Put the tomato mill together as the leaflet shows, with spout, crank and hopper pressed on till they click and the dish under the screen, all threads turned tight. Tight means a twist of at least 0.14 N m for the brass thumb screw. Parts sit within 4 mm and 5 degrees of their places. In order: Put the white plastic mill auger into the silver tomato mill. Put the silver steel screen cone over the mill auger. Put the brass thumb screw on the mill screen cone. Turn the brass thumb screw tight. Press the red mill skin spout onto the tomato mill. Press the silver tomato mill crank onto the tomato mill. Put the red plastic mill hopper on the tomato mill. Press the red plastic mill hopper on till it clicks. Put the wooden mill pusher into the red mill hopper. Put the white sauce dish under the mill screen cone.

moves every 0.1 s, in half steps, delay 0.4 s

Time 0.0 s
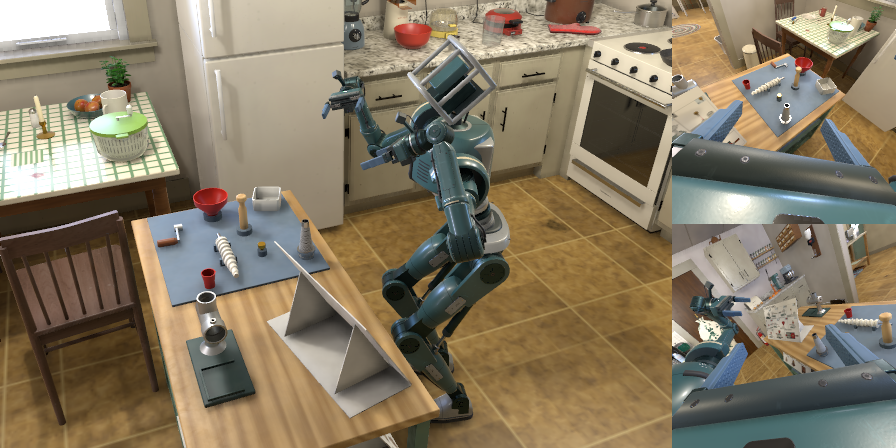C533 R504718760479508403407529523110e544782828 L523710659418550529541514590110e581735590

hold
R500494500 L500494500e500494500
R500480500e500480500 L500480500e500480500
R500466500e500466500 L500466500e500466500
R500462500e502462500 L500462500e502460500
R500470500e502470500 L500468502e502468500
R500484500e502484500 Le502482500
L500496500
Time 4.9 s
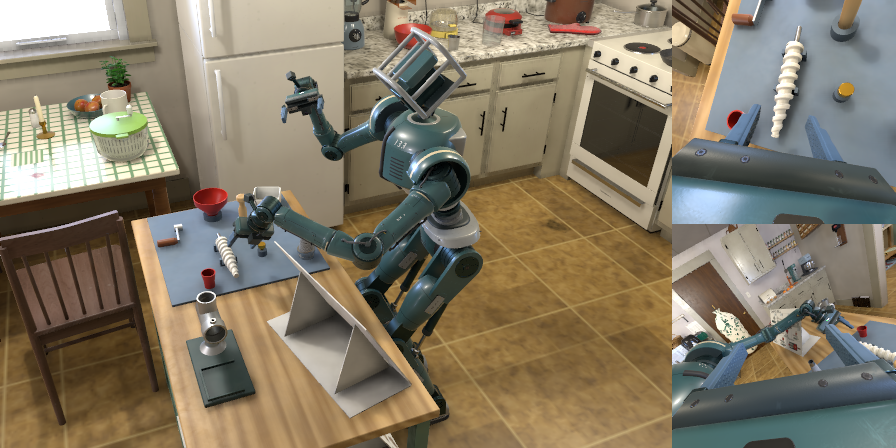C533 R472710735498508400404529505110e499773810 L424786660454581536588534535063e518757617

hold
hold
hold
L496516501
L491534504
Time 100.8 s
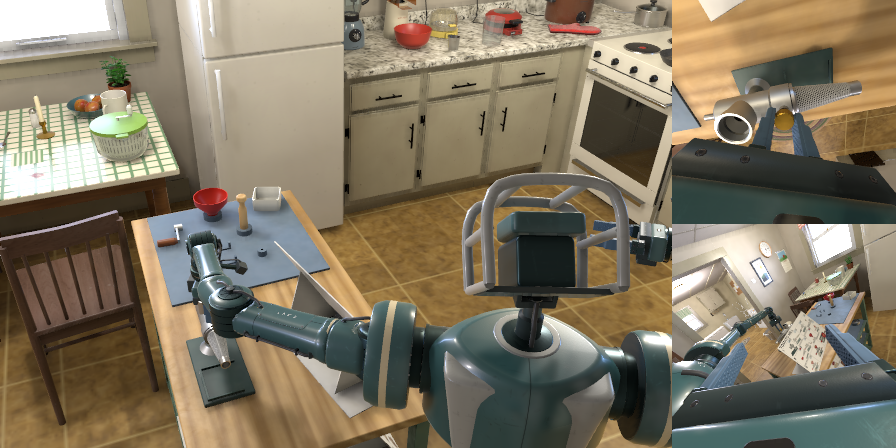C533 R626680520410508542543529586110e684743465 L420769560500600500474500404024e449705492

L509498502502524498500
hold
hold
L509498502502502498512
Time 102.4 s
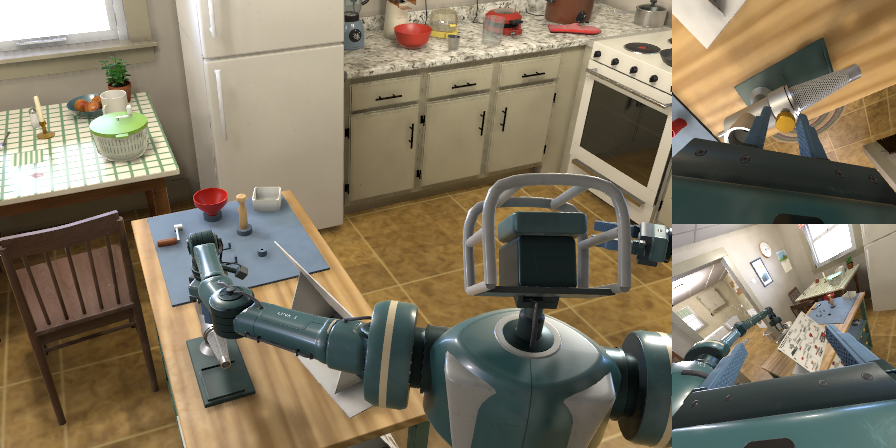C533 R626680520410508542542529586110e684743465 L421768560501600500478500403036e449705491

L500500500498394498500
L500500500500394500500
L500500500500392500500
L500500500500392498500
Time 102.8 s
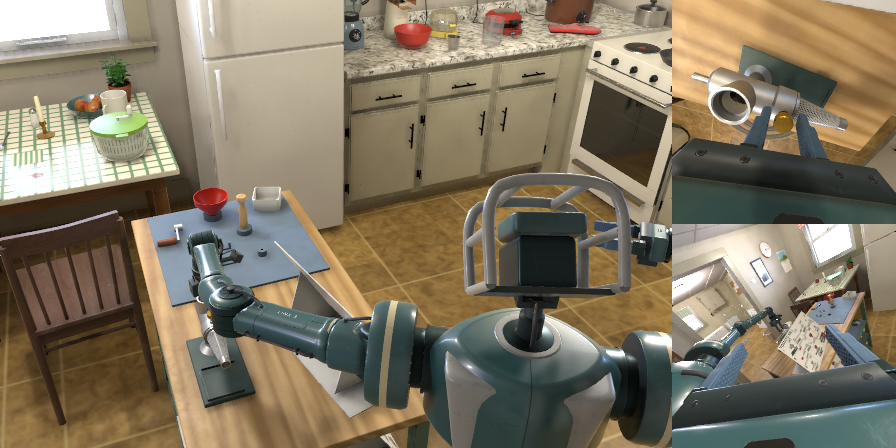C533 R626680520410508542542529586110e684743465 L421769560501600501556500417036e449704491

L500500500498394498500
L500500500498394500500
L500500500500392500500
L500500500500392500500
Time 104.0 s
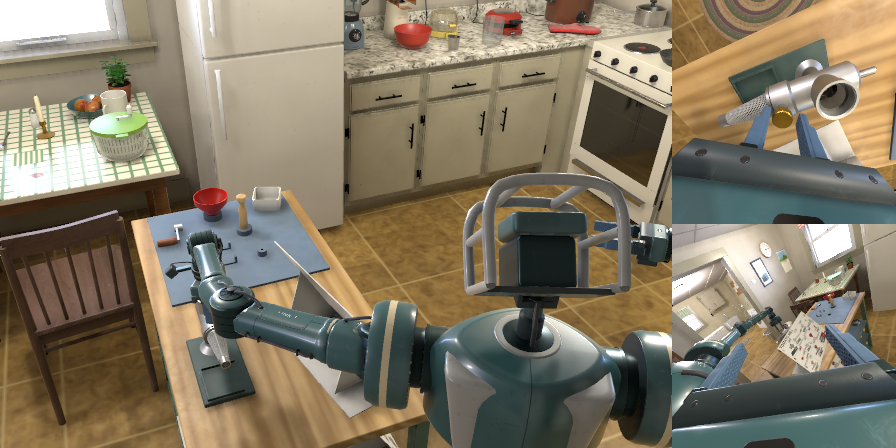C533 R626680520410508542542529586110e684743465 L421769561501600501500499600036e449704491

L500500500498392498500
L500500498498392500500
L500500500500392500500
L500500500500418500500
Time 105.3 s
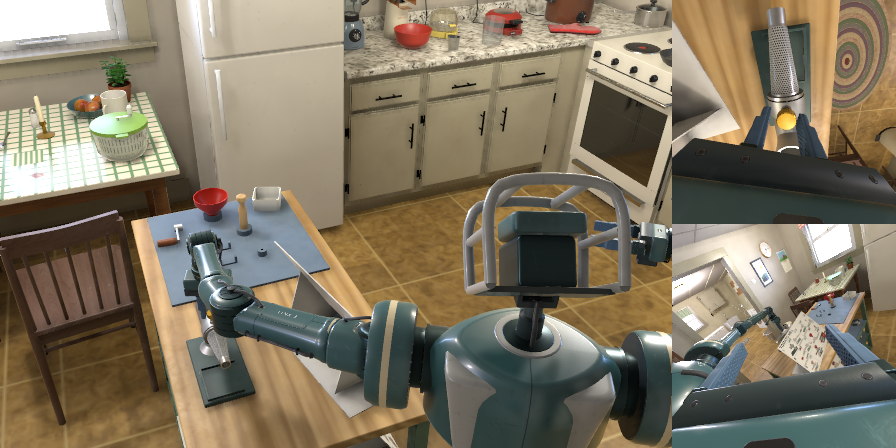C533 R626680520410508542542529586110e683743465 L421768560501600500400501497036e449705492

hold
L506500501500526500500
L506500501500570500500
L506500501500598500500
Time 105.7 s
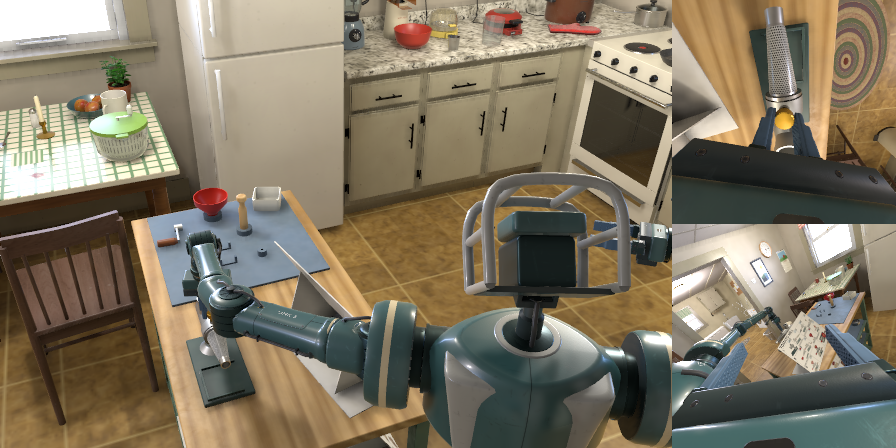C533 R626680520410508542542529586110e683743465 L420768560500600500400500497024e449704491

L506500501502606500500
L504500501502610500500
L504500501502610502500
L504500501502610502500
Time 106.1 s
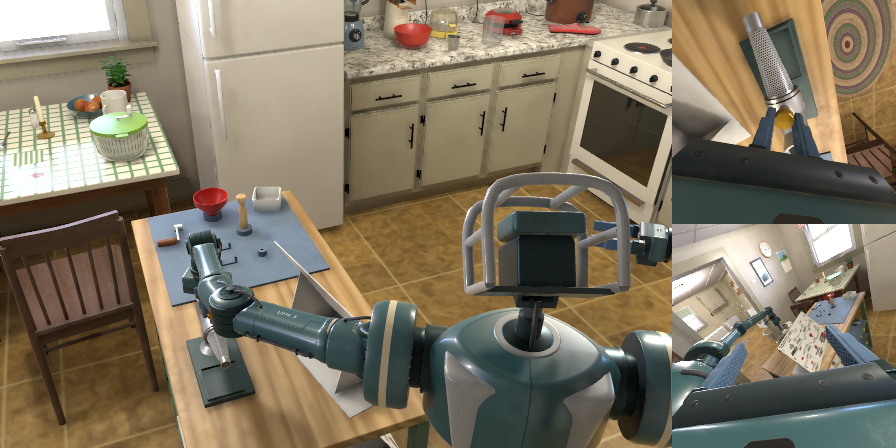C533 R626680520410508542542529586110e683743465 L420768560501600500405501530024e449705491

L505500503502610502500
L505500503502610502500
L503500503502608500500
L503500503502610500500e500494500
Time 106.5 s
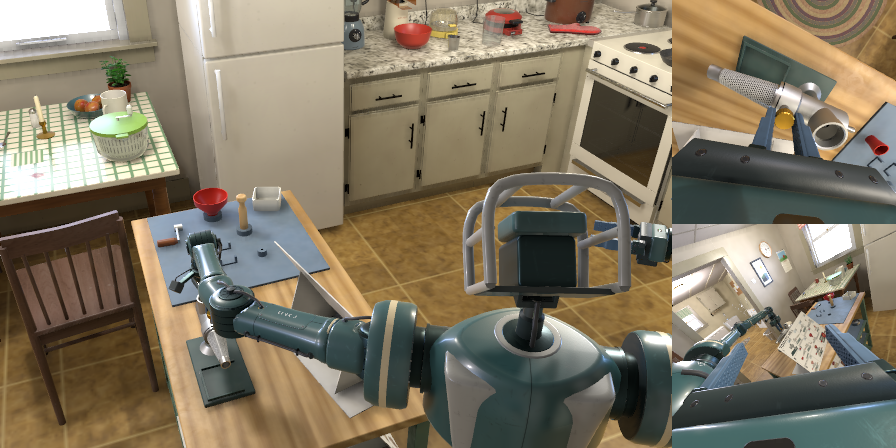C533 R626680520410508542542529586110e684743465 L421768560501600500456500590024e449705491

L503500505504610499500
L503500505504610499500
L503500505504608499500
L505500505504608499500
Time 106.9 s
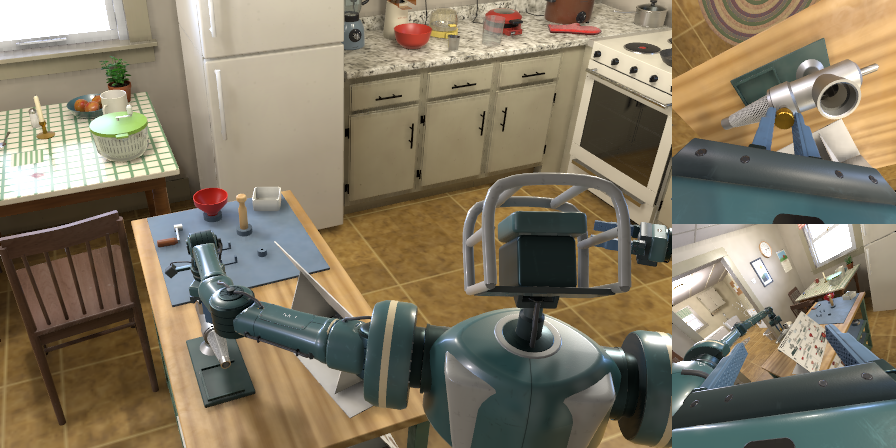C533 R626680520410508542542529586110e683743465 L421768560500600499544500590024e449705492

L506500507504608499500
L506500507504610499500
L506500507502612500500
L508500507502588498500
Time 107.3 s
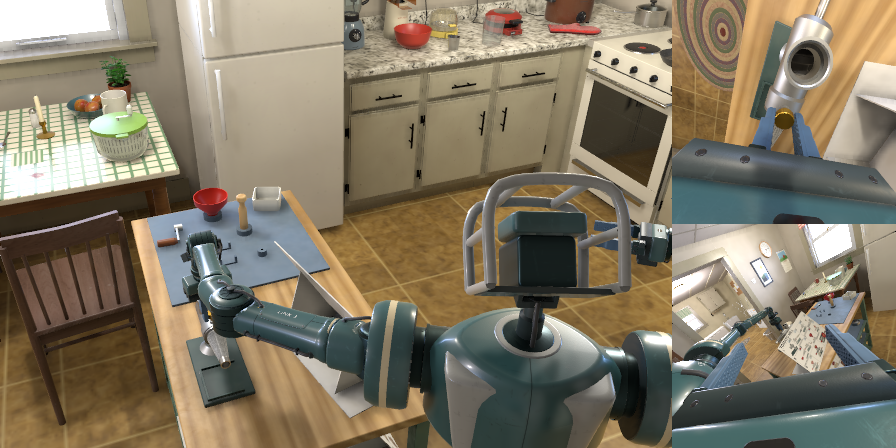C533 R626680520410508542542528586110e683743465 L420769560500600499592500539024e449704491

L507500503500544498500
hold
hold
L504500501500504498521
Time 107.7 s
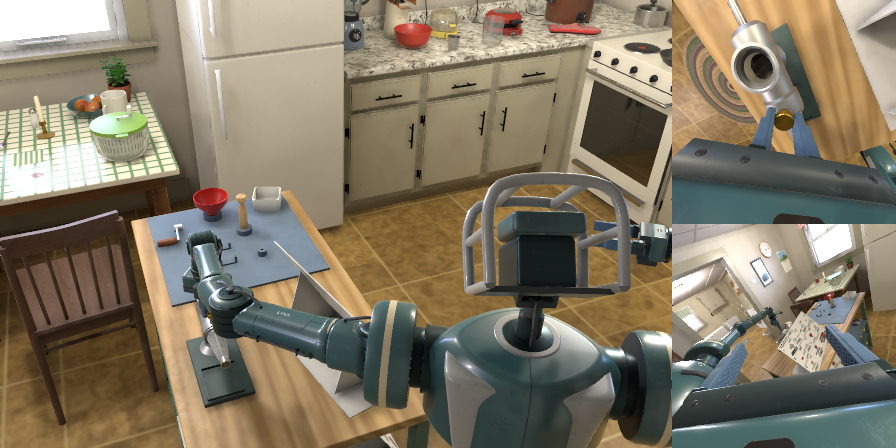C533 R626680520410508542542529586110e683743465 L420769560500600500593500463025e449705491

hold
hold
hold
L500494500
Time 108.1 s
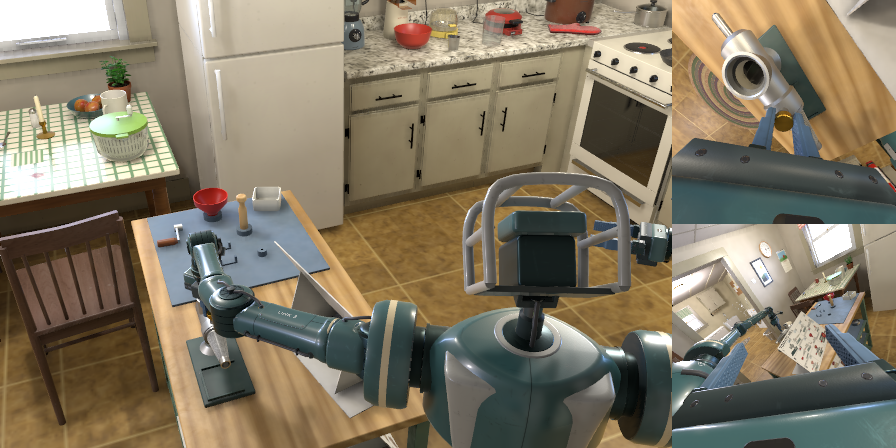C533 R626680520410508542542529586110e683743465 L421769560500600500589500454024e449705492

L502468500
L510436498502500500500
L538418496504498499500
L566412494506498499500
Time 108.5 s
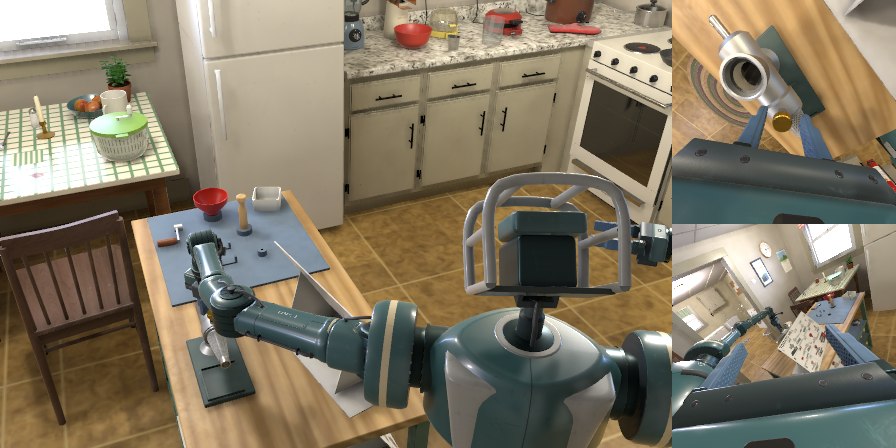C533 R626680520410508542542529586110e683743465 L421768561501600500588499453045e449705492

L582410492507498496500
L589412493509496496500
L595416494509496496500
L599422493509496494500
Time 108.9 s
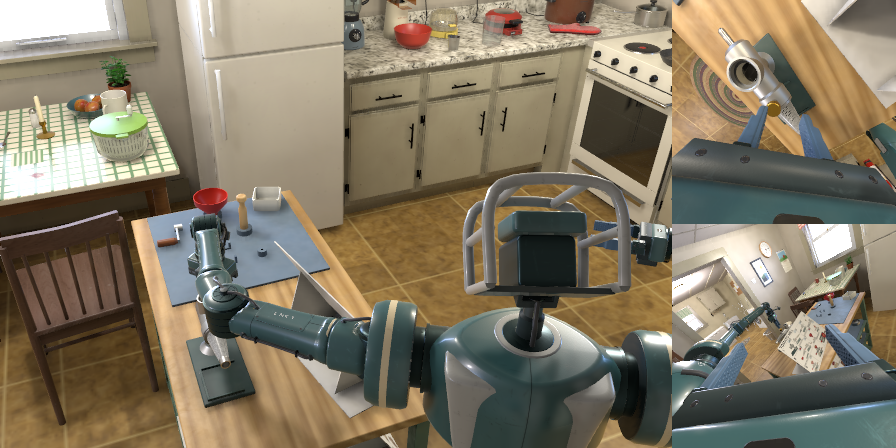C533 R626680520410508542542529586110e683743465 L427754560502600502588500453045e447701488

L605430491509496494500
L610438490511494494500
L615450491511494494500
L619458492511496494500
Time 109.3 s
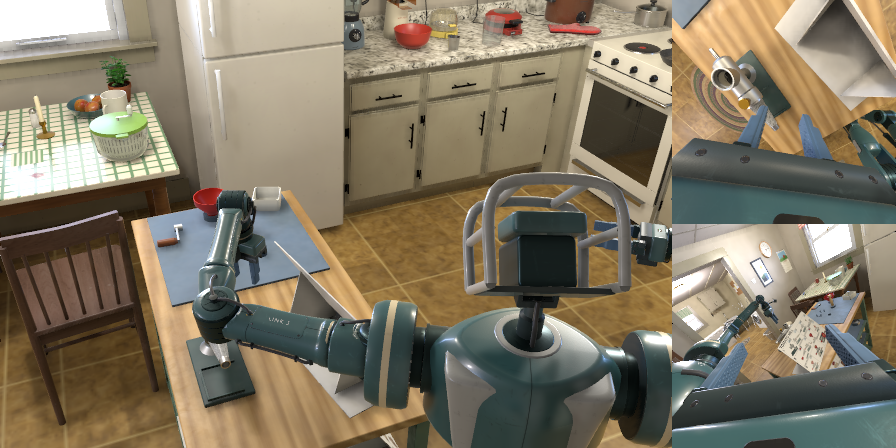C533 R626680520410508542542529586110e683743465 L447735559504599510589501455045e444698481

L623466492511496494500
Re500502500 L623472492511496494500e513494530
L625482491513496493500
L625494491513496493500
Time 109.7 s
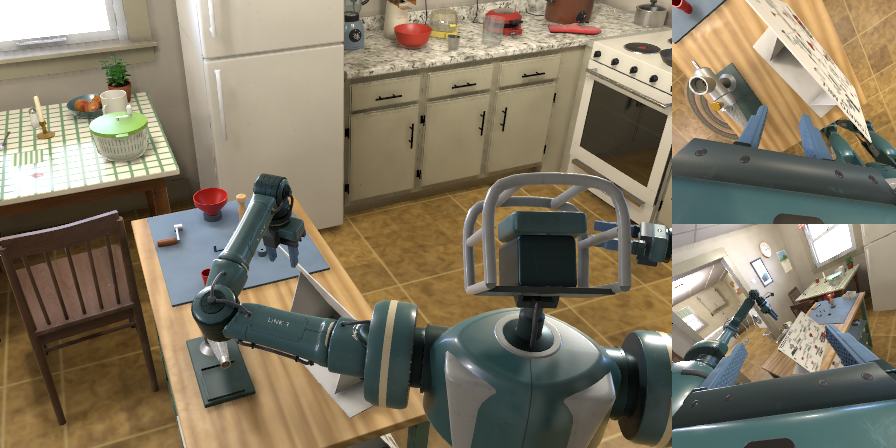C533 R626680520410508542542529586110e683743465 L471723557507598518591502459045e444697481

L623514492510496492500
L619528492510496492500
L619540490511496494500
L608546491511496495500e537508555
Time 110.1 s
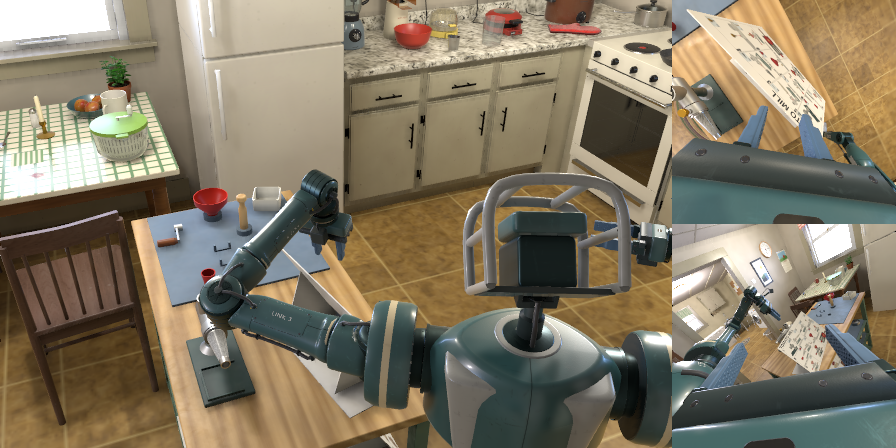C533 R626680520410508542542529586110e683743465 L501717555510595529593502463045e448696490

L583538494509496496500
L554524496505498495500
L526512496
L506504499502500500500
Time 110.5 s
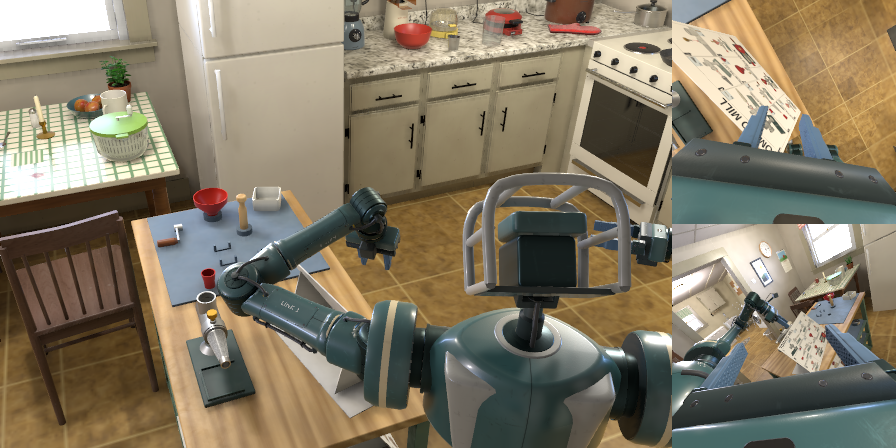C533 R626680520410508542542529586110e683743465 L524724553513592536594501465045e453698499

L500500500
hold
hold
B501497501
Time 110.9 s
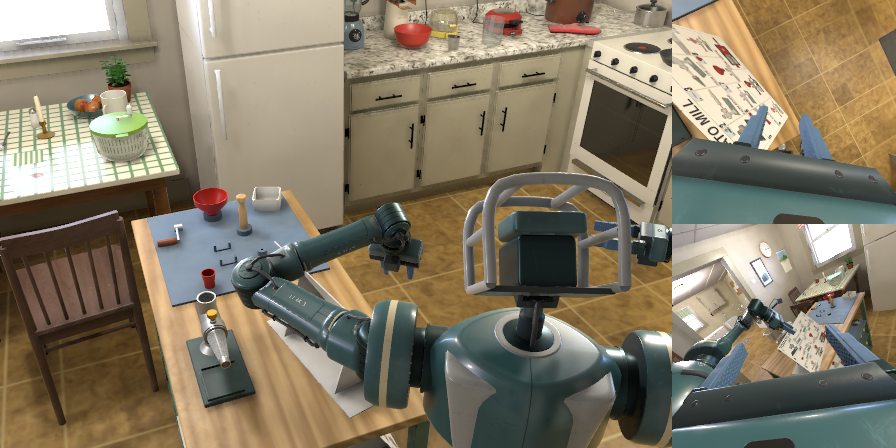C533 R626680520410508542542529586110e683743465 L534729552514591540594500467045e459699506

B502493502
B503488504
B504484505
B505480507
B506476508
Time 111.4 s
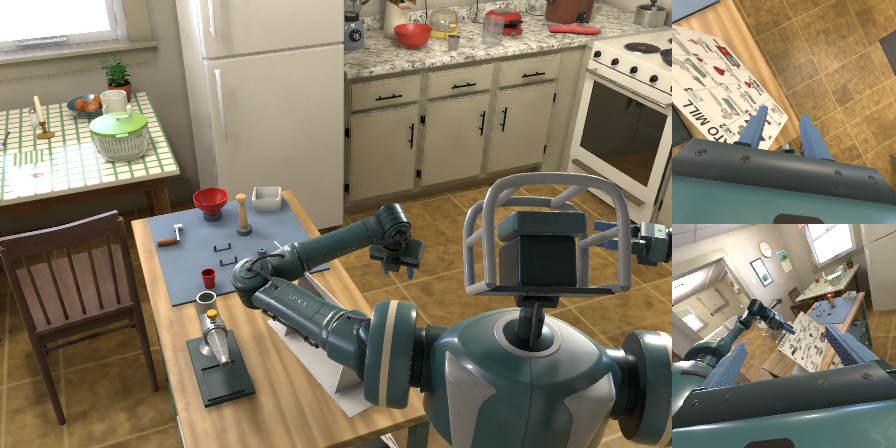C533 R626680520410508542542528586110e684743465 L534729552514590540594500467045e459699506

B507472510
B508469511
B508468511
B509465511
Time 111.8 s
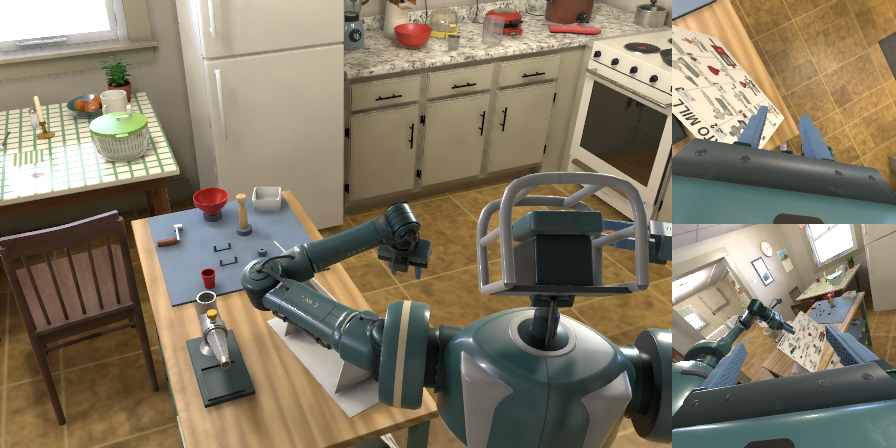C533 R632680521409508541541529587110e690743467 L539729552513590540595500469045e465699505

B509464512
B510463513
B509464513
B509464512
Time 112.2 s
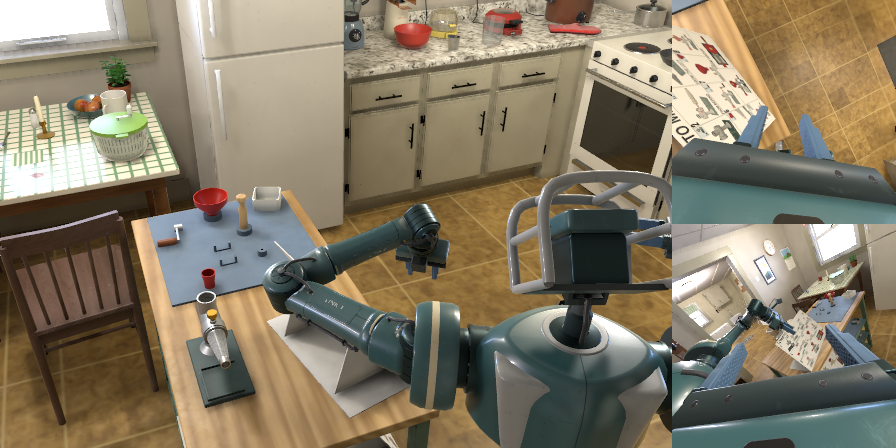C533 R643680524408508538538529588110e703743472 L549729552512590541596500472045e476699502

B509465512
B509467511
B508469511
B507473509
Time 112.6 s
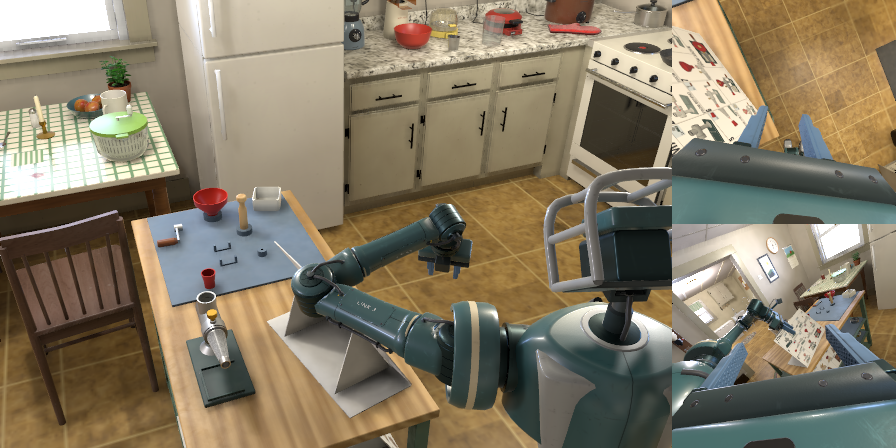C533 R656680528406508534535529589110e717743478 L561729552510591541597500475045e490699500

B506476508
B505480507
B504484506
B503488504
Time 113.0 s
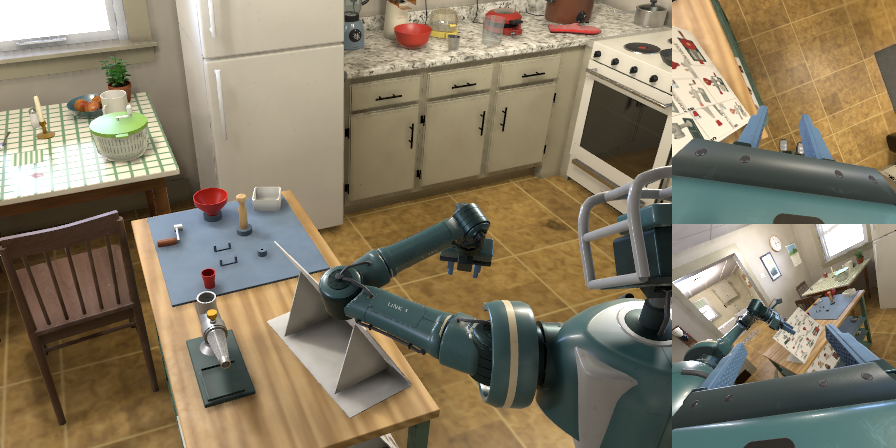C533 R668680532405508531532529590110e731743484 L573729553509591542598500479045e503699498

B502493502
B501497501
B506497502
B514493506
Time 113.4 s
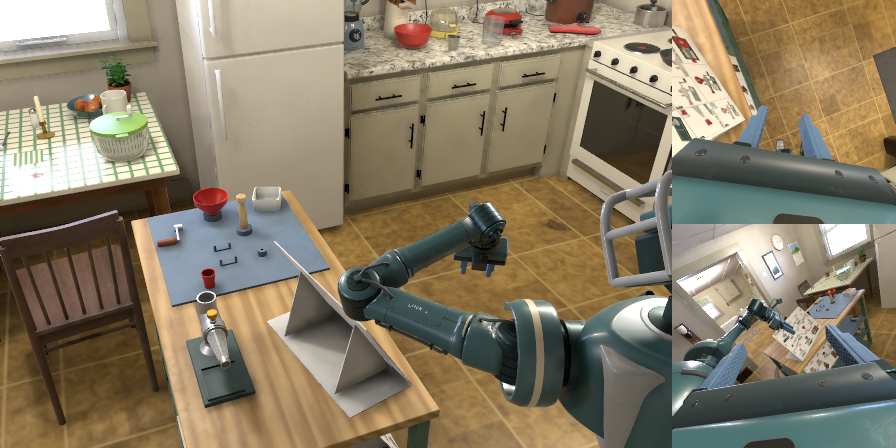C533 R675680534405508529530529591110e739743488 L579729553508591542598500481045e511699497

B525487509
B534483512
B542479515
B549476518
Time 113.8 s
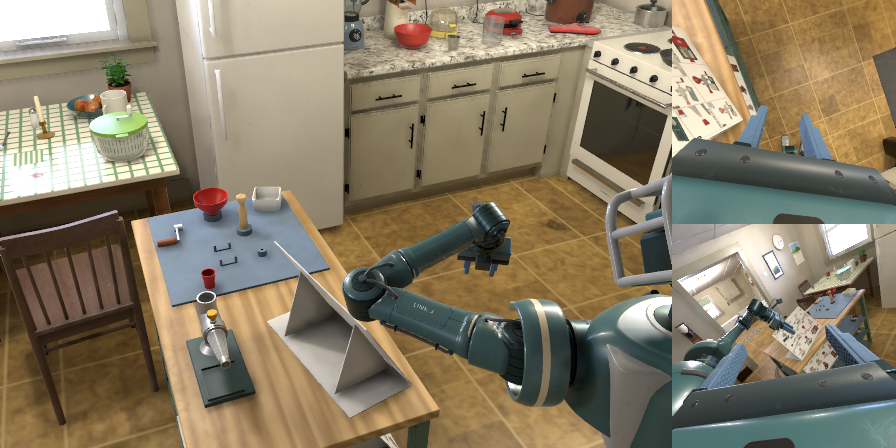C533 R676680536404508528529528591110e742743492 L581729554508590542598500482045e514699498

B553473520
B557471521
B558471522
B559472522
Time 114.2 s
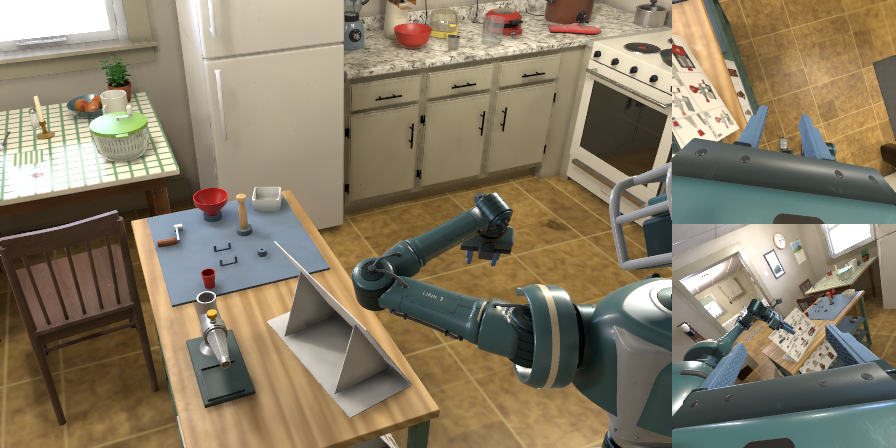C533 R680680551403508525526528592110e747743507 L584729565506590542599500485045e518699506

B557473521
B553474520
B548476518
B542479515
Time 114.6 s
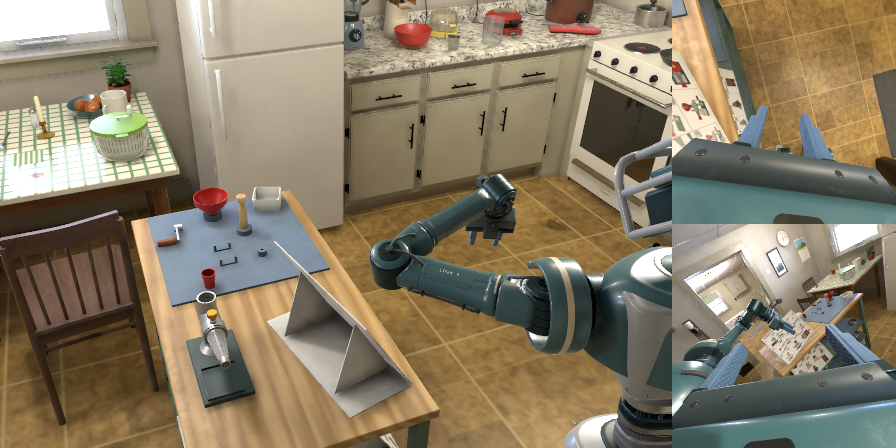C533 R687680578402508518520529594110e756743539 L590729586503590542600500491045e528699523

B534483512
B525487509
B516492506
B506497503
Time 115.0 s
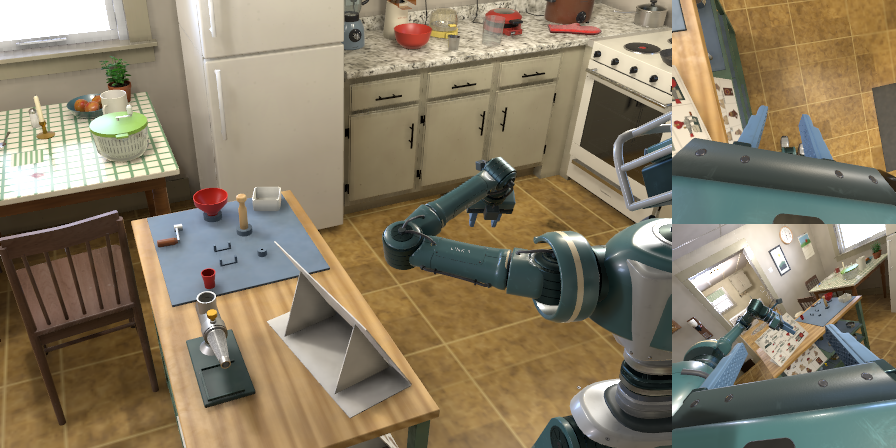C533 R690680604401508512514529595110e762743569 L593729607501591542600500498045e535699539

B504500502
B509501503
B516502505
B523503508
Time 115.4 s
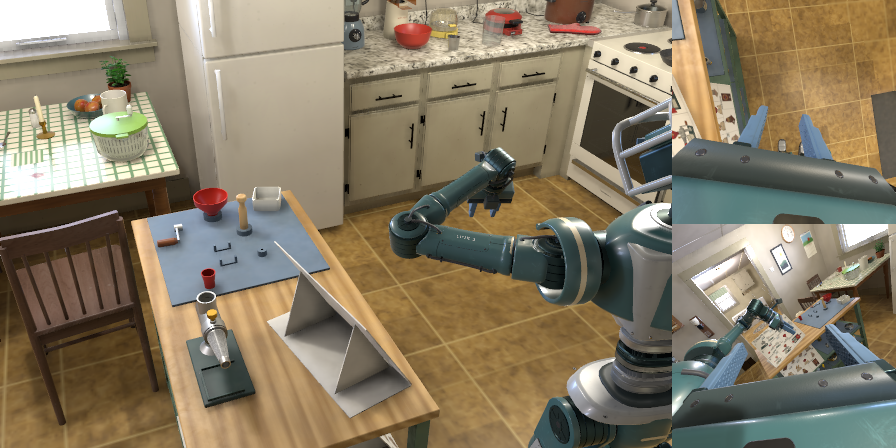C533 R692680618401508509511529595110e764743585 L595729617499591542600500500045e539699548

B531504511
B537505512
B542505514
B547506516
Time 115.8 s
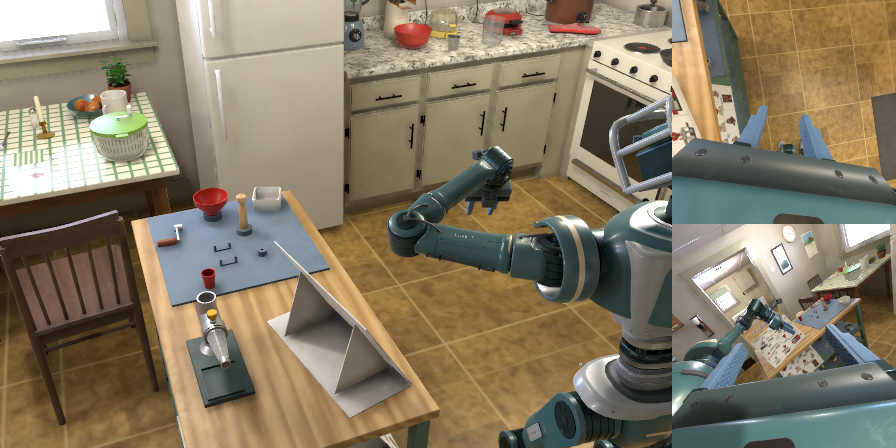C533 R689680622401508508510529595110e762743592 L592729621499590543600500502045e537699552

B553507518
B557508519
B560509521
B563510522
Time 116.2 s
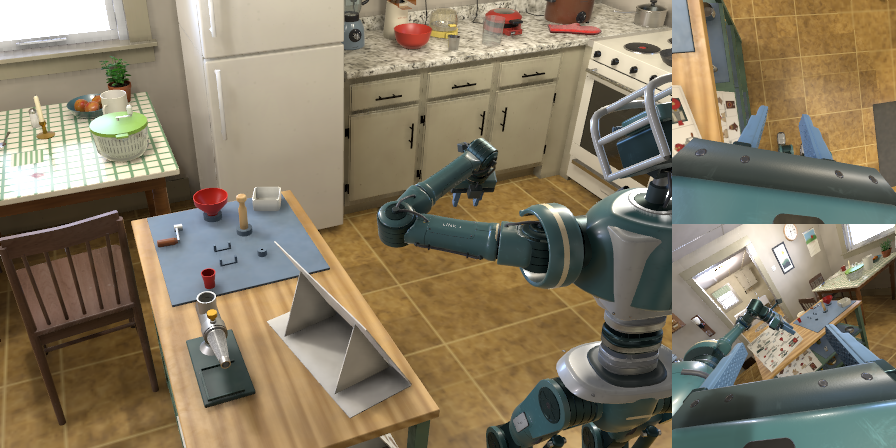C533 R680680639400508504506529596110e753743614 L583729634497590543600500506045e530699564

B566510523
B568510523
B570510524
B571510524
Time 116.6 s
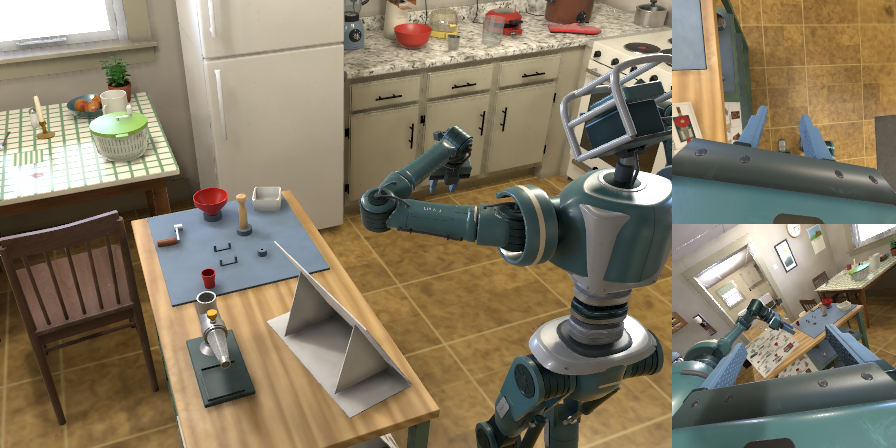C533 R667680661400508499501529596110e743743636 L571729651495590542599500511045e522699576

B571510524
B571510524
B569510524
B567510523
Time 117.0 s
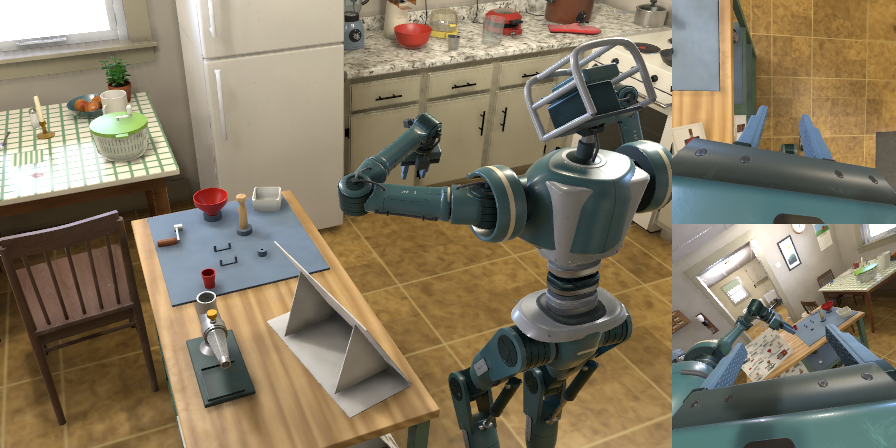C533 R648680690401508492494529596110e725743670 L552729672492590542598500518045e509699595

B565510522
B562509521
B557508520
B553507518
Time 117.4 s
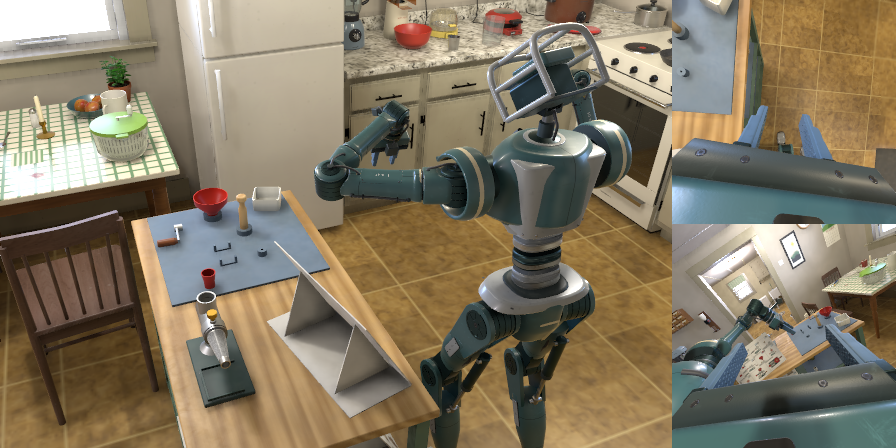C533 R625680718402508484487529595110e704743704 L531729693489591541597500525045e494699613

B548507516
B543506515
B537505513
B532504511
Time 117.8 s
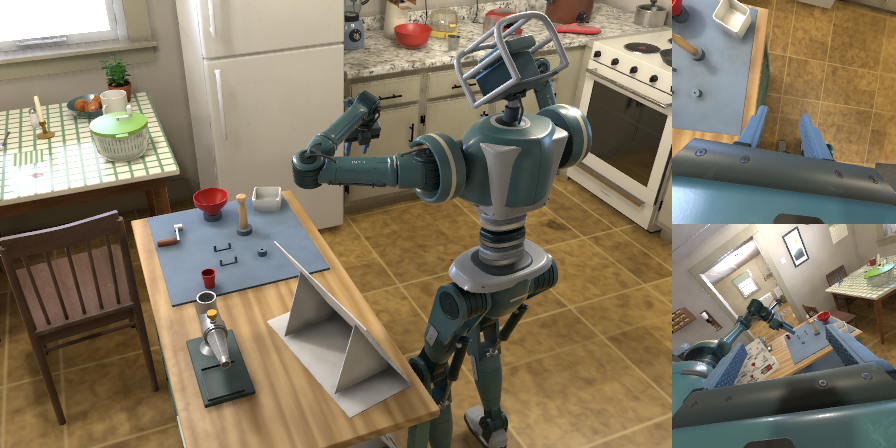C533 R604680741403508478481529594110e683743732 L512729710486591540595500532045e480699627

B526503509
B519502507
B512502504
B505501502
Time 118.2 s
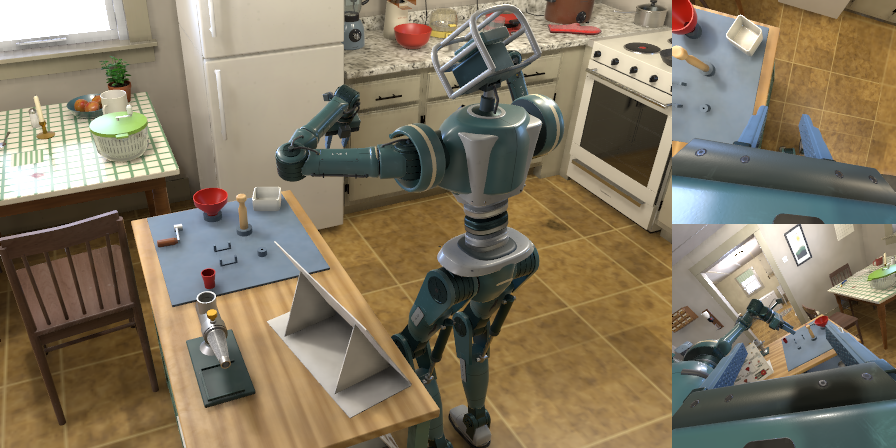C533 R588680757404508473477529593110e668743751 L497729721485591539593500536045e470699637

hold
hold
hold
hold
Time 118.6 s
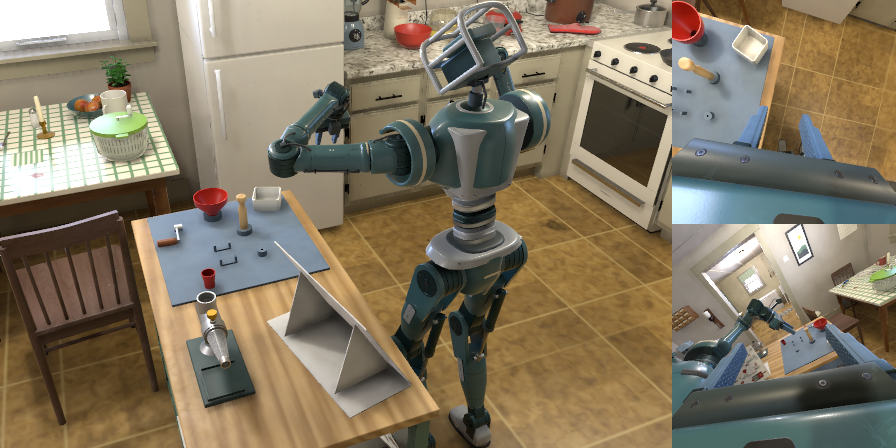C533 R580680764405508471475529592110e660743760 L490729726484591539592500538045e465699642

L466526468486510501525
L433550439472518502500
L420558425467520501500
L420556425467522501500
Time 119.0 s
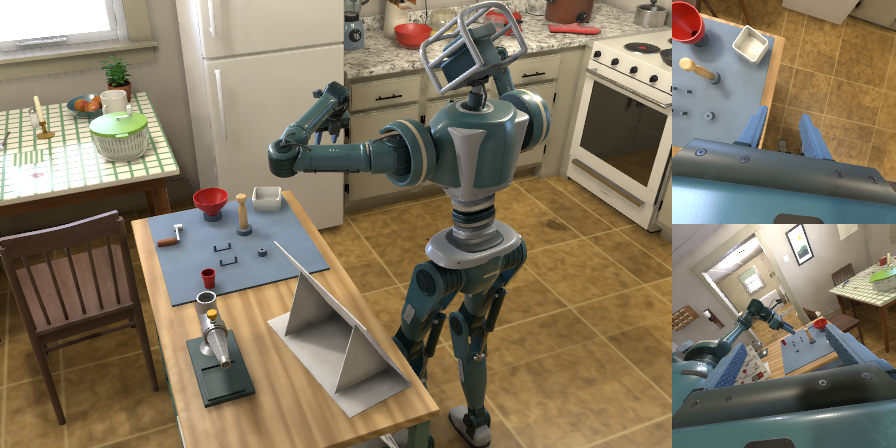C533 R580680763405508471475529592110e660743760 L490729726483591539592500538045e465699642

L421556427467522501500
L421556427468522503500
L418556426468522503500
L419554428468522503500
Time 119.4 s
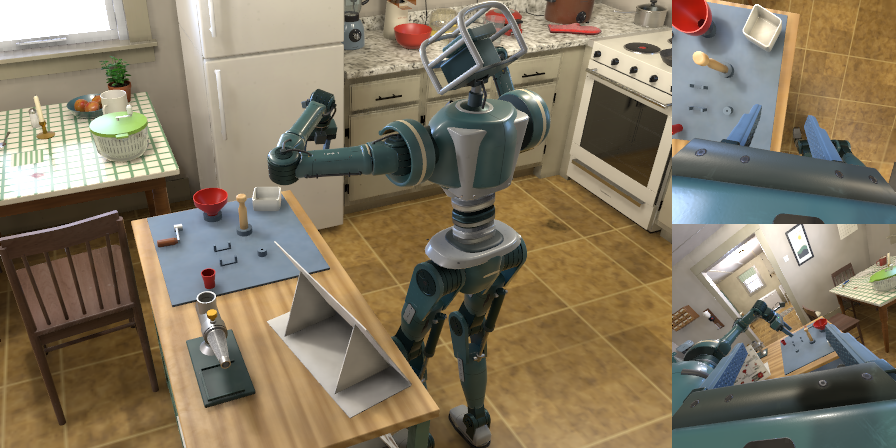C533 R580680763405508471475528592110e660743760 L479737715486596525596507527066e465700632

L419554428466522503500
L421554427466522503500
L421554429468522503500
L419552428468520503500
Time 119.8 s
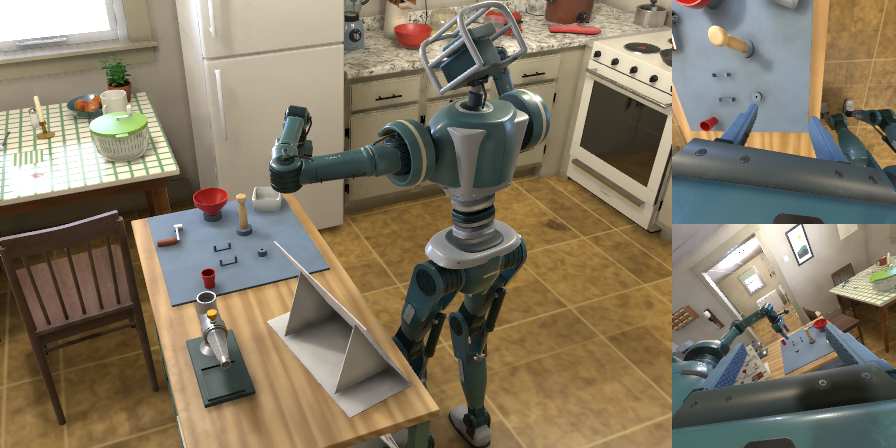C533 R580680763405508471475529592110e660743760 L461750699488599504599512508070e467701623

L419552428468520503500
L419552430468522503500
L418550432468522503500e496508517
L415552430468522503500
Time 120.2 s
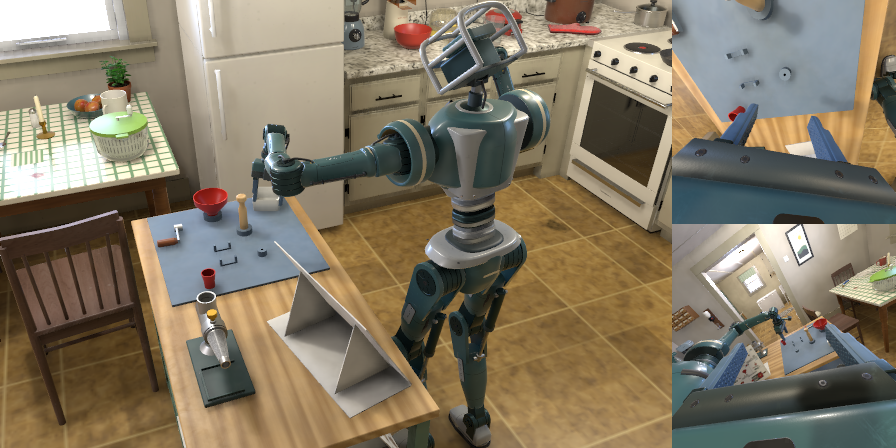C533 R580680763405508471475529592110e660743760 L443762683485597481598513488070e468703621

L416550432468524503500
L420550434470522502500
L438538450476518503500
L459524470484512503500
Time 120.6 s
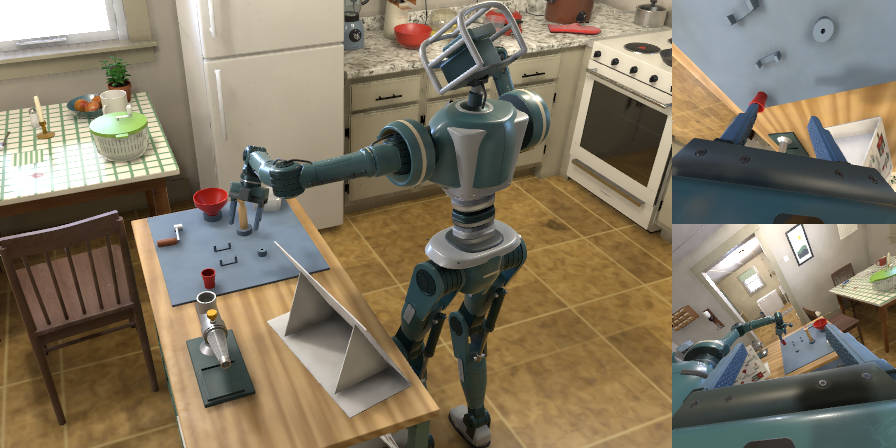C533 R580680763405508471475529592110e660743760 L425774666480589460595508470070e467705623

L479512488
L493502497
L500500502500502500500
L500500502
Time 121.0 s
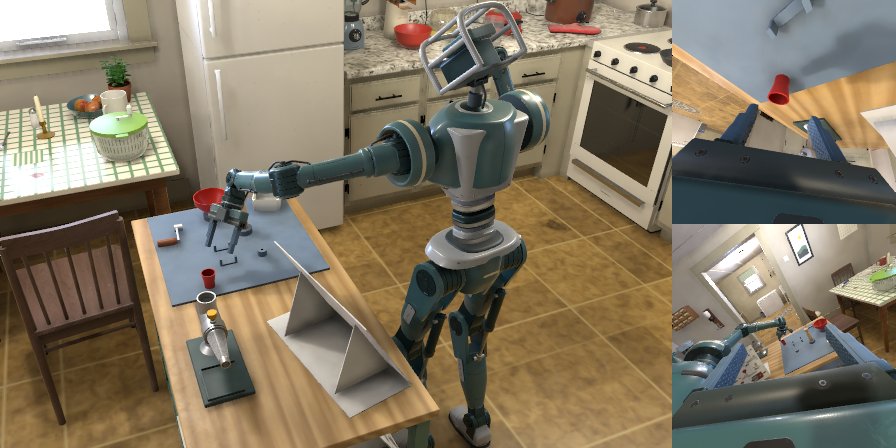C533 R580680763405508471475529592110e660743761 L409783652472579445589501455070e467709629

hold
hold
hold
L496514493
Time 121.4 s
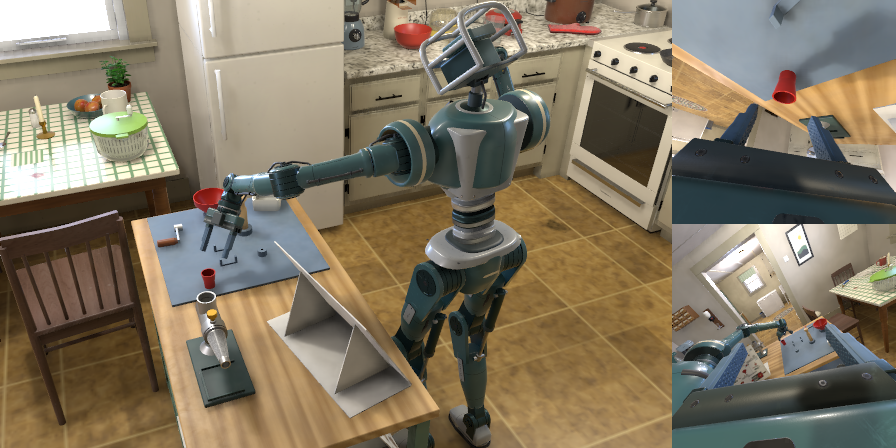C533 R580680763405508471475529592110e660743760 L406785650470577443588500453070e467710630

L490530484
L486544474
L483552471
L483552469
L483542471
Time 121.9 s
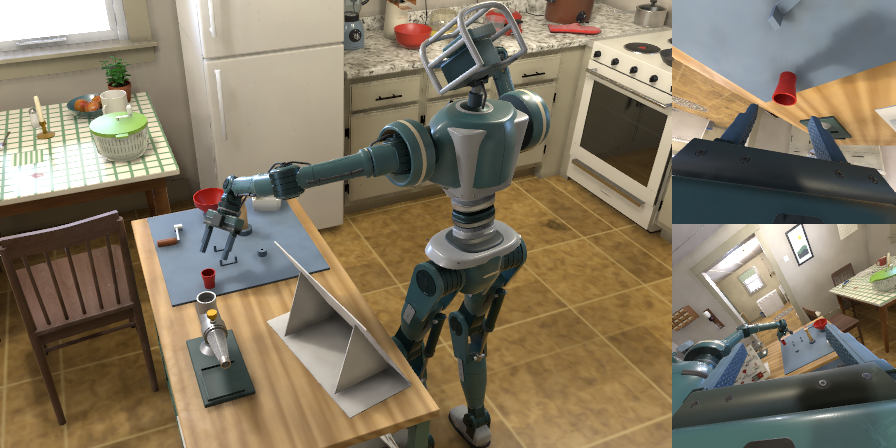C533 R580680763405508471475529592110e660743760 L406787649470577443588500452070e467711630

L487532478
L491522486
L496510493
L499502496
